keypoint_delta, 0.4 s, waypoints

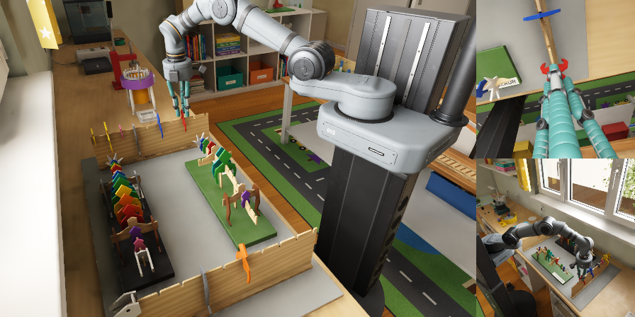R -211 539 1118, 1 100 0, -83 1 55, 24. Base. Camera 710, 0 56 83, 100 0 0

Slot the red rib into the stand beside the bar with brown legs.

R500504499499500501499499501 B500500500
